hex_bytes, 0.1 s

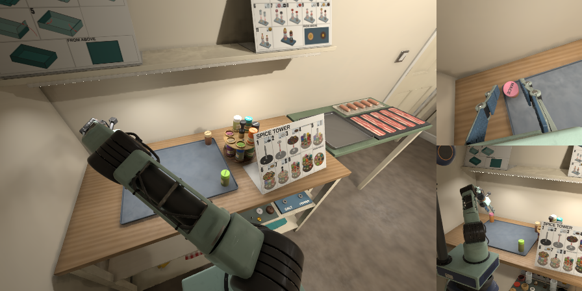R -490 595 636, -15 82 56, 96 0 27, 54. Base. Head -20 43. Camera 1577, 0 68 74, 100 0 0

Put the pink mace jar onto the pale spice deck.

7B88038668008008009B5800800800800800
